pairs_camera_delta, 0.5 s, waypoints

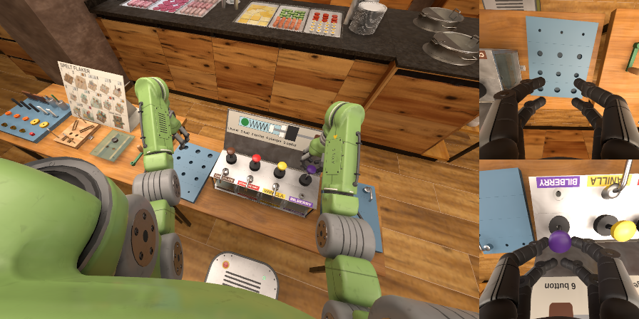R 284 21 707, 0 54 84, -95 -27 18, 30, tips 19 -21 147, 18 25 147, -18 9 143, -18 -10 143. L -268 -73 770, 0 54 84, -95 -27 18, 44, tips 18 30 146, 18 -30 147, -18 -30 147, -18 30 147. Base. Camera 836, 0 -55 -84

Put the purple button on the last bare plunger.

R: position x=-3 y=+12 z=+7 rotation rx=-0.1 ry=+0.0 rz=+0.0 grip=-14 thumb thumb_x=+0 thumb_y=+4 thumb_z=-1 index index_x=+2 index_y=-7 index_z=-2 middle middle_x=+0 middle_y=+6 middle_z=+2 ring ring_x=+0 ring_y=-7 ring_z=+2 | L: position x=+0 y=+0 z=+0 thumb thumb_x=+0 thumb_y=+0 thumb_z=+0 index index_x=+0 index_y=+0 index_z=+0 middle middle_x=+0 middle_y=+0 middle_z=+0 ring ring_x=+0 ring_y=+0 ring_z=+0 | base forward=+0 left=+0 turn_left=+0.0
